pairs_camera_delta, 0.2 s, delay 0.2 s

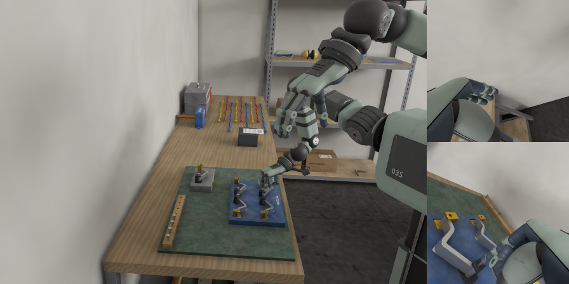R 199 189 1319, -31 94 16, -88 -21 -42, 0, tips 18 37 67, 14 41 105, 5 37 63, -8 34 56. L 155 -29 603, -1 93 38, 90 -15 40, 81, tips 13 10 103, 18 -89 104, 3 -89 105, -11 -90 102. Base. Camera 1613, 2 -93 -38

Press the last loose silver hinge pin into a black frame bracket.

R: position x=+1 y=+10 z=+5 rotation rx=+0.3 ry=+0.3 rz=-0.6 thumb thumb_x=+0 thumb_y=+0 thumb_z=+0 index index_x=+0 index_y=+1 index_z=+1 middle middle_x=+0 middle_y=+0 middle_z=+0 ring ring_x=+0 ring_y=+0 ring_z=+0 | L: position x=-2 y=+0 z=+1 rotation rx=-0.1 ry=+0.0 rz=-0.1 | base forward=+0 left=+0 turn_left=+0.0
